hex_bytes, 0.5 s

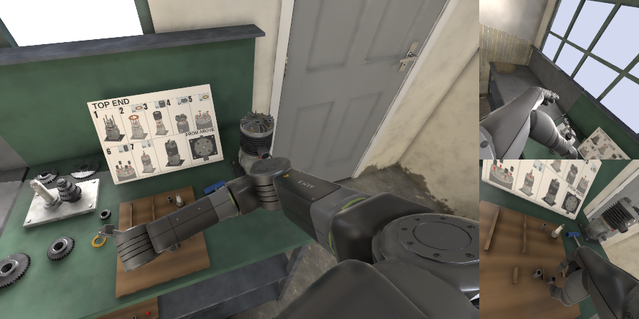R -180 627 293, 0 100 0, 28 0 96, 16, tips 15 26 124, 15 71 125, 6 43 74, -10 40 66, -21 39 59. L -453 42 -33, 7 43 90, 100 3 -9, 96, tips 15 12 123, 21 -106 124, 4 -106 125, -13 -107 122, -28 -104 102. Base. Head -34 45. Camera 1474, 0 71 70, 100 0 0

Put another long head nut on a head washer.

7FF7FF8AC800800800D44800800800800800800800800800800800800800800800800800800800800800000800800800800800800800800800800800800800800800800800800800800
